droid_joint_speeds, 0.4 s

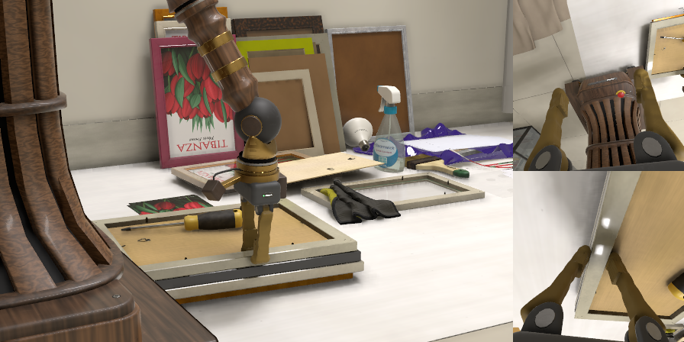R joints 44 20 -14 57 -53 31 -38, 170 -469 77, 6 0 -100, 100 -8 6, 26. L joints 100 1 55 86 103 57 -101, 430 -21 456, 0 0 -100, 0 -100 0, 100. Torso joints 24. Camera -988 97 522, 87 -43 -24, -44 -90 -1

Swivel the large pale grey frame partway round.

[0.01, -0.01, 0.02, 0.05, 0.10, 0.01, -0.03, 0.82, 0.00, 0.00, 0.00, 0.00, 0.00, 0.00, 0.00, 0.00, 0.000]
